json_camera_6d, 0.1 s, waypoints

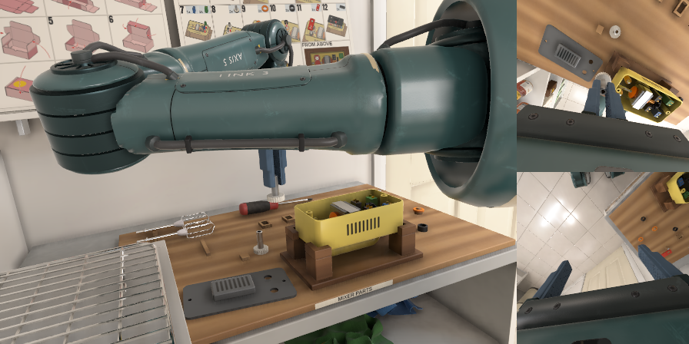R 481 -215 579, 9 97 25, -98 4 18, 110. L 26 10 574, 9 97 24, 83 -21 52, 10. Base. Camera 1213, -9 -97 -25
{"right": {"position": [0.481, -0.215, 0.579], "rotation": [-0.162, 0.258, -0.952, -0.983, 0.042, 0.179], "gripper": 0.110}, "left": {"position": [0.026, 0.010, 0.574], "rotation": [-0.556, -0.158, 0.816, 0.827, -0.206, 0.524], "gripper": 0.010}, "base": [0.000, 0.000, 0.000]}

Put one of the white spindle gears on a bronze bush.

{"right": {"position": [0.482, -0.215, 0.579], "rotation": [-0.162, 0.258, -0.952, -0.983, 0.041, 0.179], "gripper": 0.110}, "left": {"position": [0.085, -0.009, 0.590], "rotation": [-0.370, -0.200, 0.907, 0.925, -0.169, 0.341], "gripper": 0.000}, "base": [0.000, 0.000, 0.000]}
